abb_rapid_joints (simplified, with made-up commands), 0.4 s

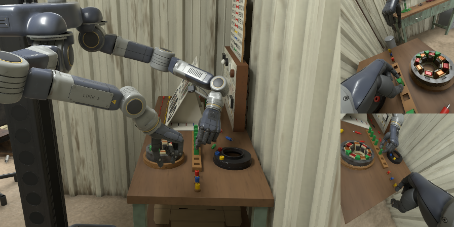R joints 84 90 -112 112 88 -33 -10, 416 -277 119, 0 0 -100, 82 58 0, 13, tips 15 27 124, 15 67 126, 6 43 74, -10 40 66, -21 39 60. L joints 8 71 -90 40 120 -73 -62, 510 -20 58, -34 0 -94, -1 100 0, 10, tips 15 -29 124, 15 -65 125, 7 -44 74, -10 -41 66, -21 -40 59. Torso joints 559. Base. Camera 489 -1177 583, -6 94 -33, 100 6 -1
T_ROB_R: MoveAbsJ [84.0,90.2,-111.9,112.0,88.1,-32.9,-10.2], v10, fine, tool0;
T_ROB_R: g_MoveTo 13.4;
T_ROB_R: Set_thumb [15.4,26.8,124.0];
T_ROB_R: Set_index [15.2,66.8,125.5];
T_ROB_R: Set_middle [6.2,43.5,73.8];
T_ROB_R: Set_ring [-10.1,39.9,66.0];
T_ROB_R: Set_little [-21.1,39.3,59.7];
T_ROB_L: MoveAbsJ [8.4,70.7,-89.8,39.8,120.3,-72.8,-62.1], v10, fine, tool0;
T_ROB_L: g_MoveTo 9.7;
T_ROB_L: Set_thumb [15.1,-29.5,124.0];
T_ROB_L: Set_index [15.0,-64.5,125.5];
T_ROB_L: Set_middle [6.6,-43.8,74.3];
T_ROB_L: Set_ring [-10.0,-40.6,65.6];
T_ROB_L: Set_little [-21.1,-39.6,59.2];
Set_torso [559.2];
Set_base [0.0,0.0,0.0];

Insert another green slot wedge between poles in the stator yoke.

T_ROB_R: g_MoveTo 12.6;
T_ROB_R: Set_thumb [15.2,26.9,124.0];
T_ROB_R: Set_index [14.9,66.9,125.4];
T_ROB_R: Set_middle [6.1,42.9,73.1];
T_ROB_R: Set_ring [-10.2,39.7,66.0];
T_ROB_R: Set_little [-20.7,39.4,59.8];
T_ROB_L: MoveAbsJ [8.4,70.7,-89.9,39.9,120.3,-72.8,-62.0], v10, fine, tool0;
T_ROB_L: g_MoveTo 0.8;
T_ROB_L: Set_thumb [15.2,-35.0,124.0];
T_ROB_L: Set_index [16.7,-55.1,125.6];
T_ROB_L: Set_middle [6.6,-43.9,74.3];
T_ROB_L: Set_ring [-10.1,-40.6,64.8];
T_ROB_L: Set_little [-20.9,-39.6,59.3];
Set_base [0.0,-0.1,0.0];
